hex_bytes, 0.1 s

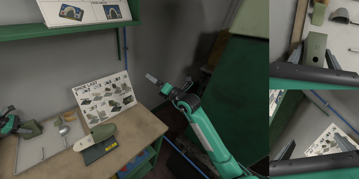R 99 326 508, -61 -7 79, 56 66 50, 110. L -665 637 431, 47 83 32, 57 -1 -82, 63. Base. Head -14 37. Camera 707, 0 61 79, 100 0 0

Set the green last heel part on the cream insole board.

8008008008008008000008058047FF800800800CA0800800800800800
